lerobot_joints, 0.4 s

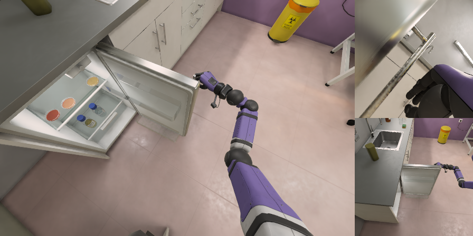R joints 81 27 75 -70 -12 11, 375 -493 699, 70 -15 -70, 69 -15 71, 7, tips 15 37 122, 24 58 122, 6 58 123, -8 31 78, -18 32 70. Torso joints 14. Base. Camera 229 -50 1272, 19 -33 -92, -86 -50 0
{"j1.pos": 80.5, "j2.pos": 26.9, "j3.pos": 74.7, "j4.pos": -70.3, "j5.pos": -11.7, "j6.pos": 10.9, "grip.pos": 7, "thumb_x.pos": 14.7, "thumb_y.pos": 36.6, "thumb_z.pos": 121.9, "index_x.pos": 23.6, "index_y.pos": 58.5, "index_z.pos": 122.1, "middle_x.pos": 6.2, "middle_y.pos": 57.8, "middle_z.pos": 122.6, "ring_x.pos": -8.4, "ring_y.pos": 31.3, "ring_z.pos": 78.2, "little_x.pos": -18.2, "little_y.pos": 31.8, "little_z.pos": 70.1, "t1.pos": 13.8, "forward.pos": 0.0, "left.pos": 0.0, "turn_left.pos": 0.0}

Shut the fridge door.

{"j1.pos": 78.6, "j2.pos": 30.1, "j3.pos": 69.3, "j4.pos": -70.4, "j5.pos": -10.9, "j6.pos": 8.8, "grip.pos": 7, "thumb_x.pos": 14.8, "thumb_y.pos": 36.7, "thumb_z.pos": 121.9, "index_x.pos": 23.7, "index_y.pos": 57.8, "index_z.pos": 121.6, "middle_x.pos": 6.0, "middle_y.pos": 58.2, "middle_z.pos": 122.3, "ring_x.pos": -8.4, "ring_y.pos": 31.2, "ring_z.pos": 78.1, "little_x.pos": -17.9, "little_y.pos": 32.0, "little_z.pos": 70.3, "t1.pos": 13.8, "forward.pos": 0.3, "left.pos": 0.0, "turn_left.pos": 0.0}
